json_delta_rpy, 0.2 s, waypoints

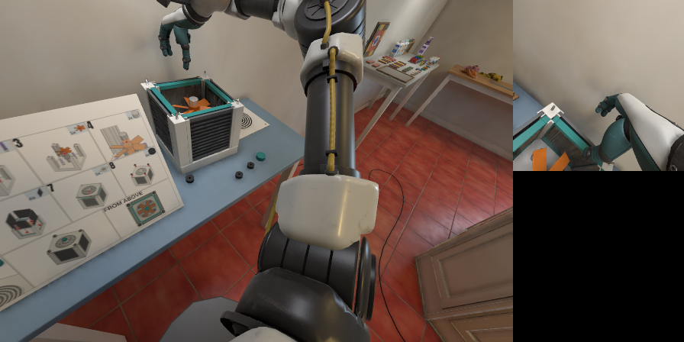R 591 -568 266, 10 -1 -99, 97 -21 10, 68, tips 15 5 125, 23 87 125, 6 88 125, -10 40 66, -22 39 60. Base. Head -64 42. Camera 127 -81 511, 18 -66 -73, -88 -44 18

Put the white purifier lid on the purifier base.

{"arm": {"position": {"x": 0.0, "y": 1.5, "z": 0.6}, "grip": 0.70, "thumb": {"thumb_x": 0.0, "thumb_y": 0.2, "thumb_z": 0.0}, "index": {"index_x": 0.1, "index_y": -0.2, "index_z": 0.1}, "middle": {"middle_x": 0.0, "middle_y": 0.2, "middle_z": 0.0}, "ring": {"ring_x": 0.1, "ring_y": 0.1, "ring_z": -0.4}, "little": {"little_x": 0.4, "little_y": 0.0, "little_z": -0.5}}, "base": {"forward": 0.0, "left": -2.8, "turn_left": -0.2}, "head": {"pan": 0.1, "tilt": 0.0}}
